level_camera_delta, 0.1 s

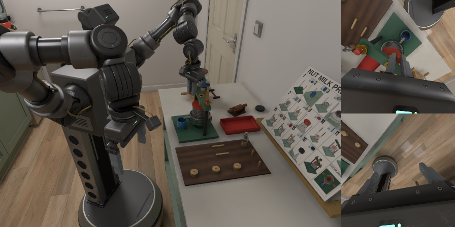R -111 424 439, 0 100 0, -37 0 -93, 110. L 93 540 972, 0 100 -1, -64 1 77, 14. Base. Camera 768, -1 56 83, 100 2 0

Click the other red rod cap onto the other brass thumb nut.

R500500500 L520478553501499500486 B500500500
